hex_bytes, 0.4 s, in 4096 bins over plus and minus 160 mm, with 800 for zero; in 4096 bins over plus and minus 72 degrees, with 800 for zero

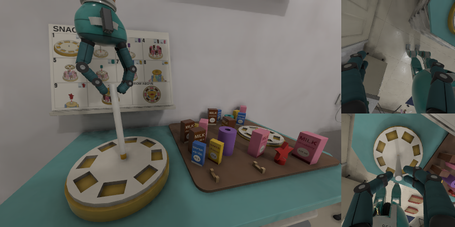R -136 24 271, 0 100 0, 77 0 64, 21, tips 0 -19 145, 12 19 147, -12 19 146. L -384 -59 -111, 0 100 0, 82 0 57, 126, tips 0 75 145, 12 -74 147, -12 -74 147. Base. Head -35 18. Camera 264, 0 31 95, 100 0 0

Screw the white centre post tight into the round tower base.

7FF8088048077FD258D4B800800800800800800800800800800800800800800800000800800800800800800800800800800800800800800
